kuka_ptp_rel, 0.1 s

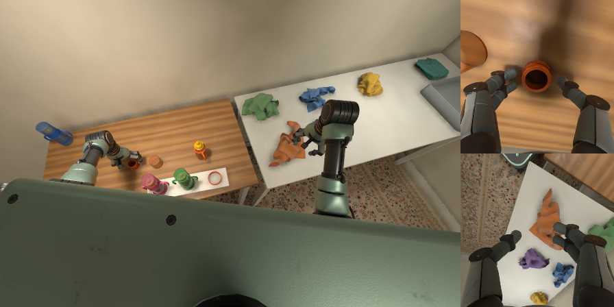R joints 9 3 106 4 -111 -49, 468 -245 247, 7 2 -100, 64 77 6, 51, tips 0 -35 145, 12 33 146, -12 34 146. L joints 9 34 48 38 -64 -85, 386 552 36, 0 0 -100, -50 86 0, 65, tips 0 41 145, 12 -41 147, -12 -41 147. Torso joints 930. Base. Camera 113 9 874, 42 5 -91, 12 -99 0

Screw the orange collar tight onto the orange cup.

R: PTP_REL {A1 -0.04, A2 0.01, A3 0.07, A4 0.02, A5 -0.01, A6 0.01}
R: GRIP(51.7)
L: PTP_REL {A1 0.87, A2 -0.45, A3 -1.89, A4 -0.29, A5 0.94, A6 -0.79}
L: GRIP(45.4)
L: SET_thumb({thumb_x 0.0, thumb_y -1.3, thumb_z -0.4})
